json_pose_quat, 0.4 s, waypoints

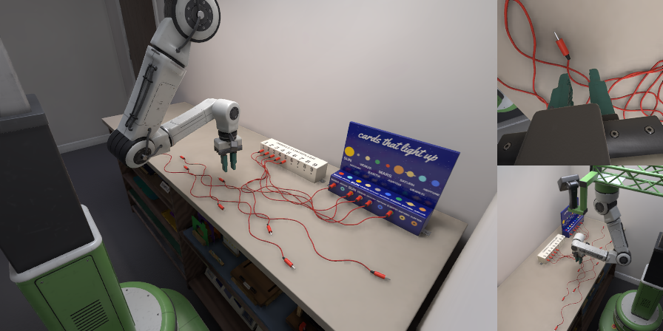R 475 75 76, 0 0 -100, 98 -21 0, 25. Base. Camera -31 -629 576, 57 66 -50, 76 -65 0
{"arm": {"position": [0.475, 0.075, 0.076], "rotation": [0.001, -0.776, -0.630, -0.001], "gripper": 0.025}, "base": [0.000, 0.000, 0.000]}

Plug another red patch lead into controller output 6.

{"arm": {"position": [0.458, 0.101, 0.045], "rotation": [-0.002, -0.718, -0.696, 0.003]}}
